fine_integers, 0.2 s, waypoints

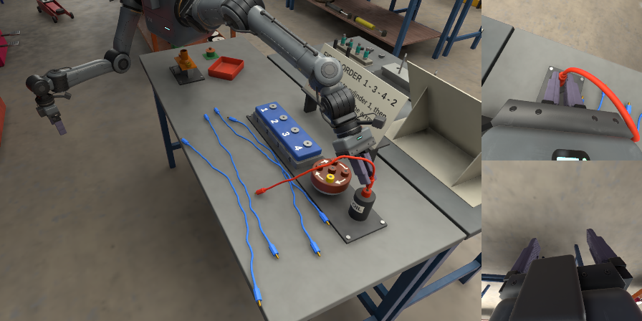R 576 -188 673, 0 0 -100, 0 -100 0, 94. L 117 1016 947, 10 69 -72, 99 -14 0, 14. Base. Camera 745 1220 1553, -49 -54 -69, -74 67 0
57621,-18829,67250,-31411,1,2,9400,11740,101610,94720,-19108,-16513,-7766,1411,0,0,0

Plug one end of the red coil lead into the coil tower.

57637,-18838,67231,-31416,2,-1,9400,11723,101644,94087,-19118,-16547,-7783,6,-1,-3,3
